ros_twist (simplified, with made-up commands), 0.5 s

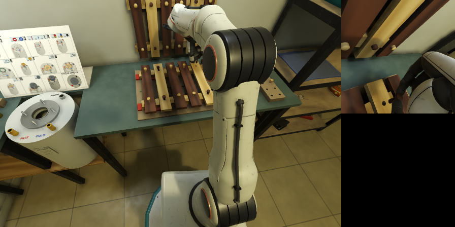R 737 -21 90, -5 -13 -99, 69 -72 6, 2, tips 24 50 154, 26 82 156, 9 64 89, -14 61 80, -31 59 72. Camera 14 154 603, 58 -2 -82, -3 -100 0

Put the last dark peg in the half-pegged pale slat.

twist: {linear: {x: 0.002, y: 0.001, z: -0.033}, angular: {x: 0.00, y: 0.00, z: 0.00}}
gripper: {position: 0.000}
thumb: {thumb_x: 0.000, thumb_y: 0.000, thumb_z: 0.000}
index: {index_x: 0.000, index_y: 0.000, index_z: 0.000}
middle: {middle_x: 0.000, middle_y: 0.000, middle_z: 0.000}
ring: {ring_x: 0.000, ring_y: 0.000, ring_z: 0.000}
little: {little_x: 0.000, little_y: 0.000, little_z: 0.000}
